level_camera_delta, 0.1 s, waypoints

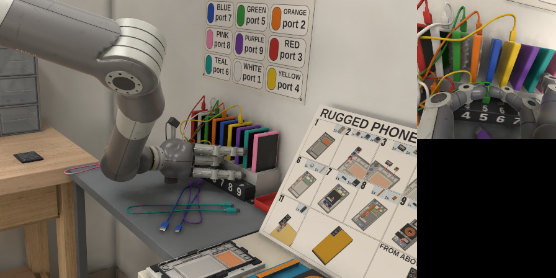R 35 408 1199, 81 14 57, 58 -13 -80, 1, tips 0 -13 156, 30 113 166, 0 12 160, -30 108 169. Base. Camera 473, 1 29 96, 100 -4 0

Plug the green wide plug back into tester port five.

R506512502500502501499t500501501i500496503m500496498r500499501 B500500499
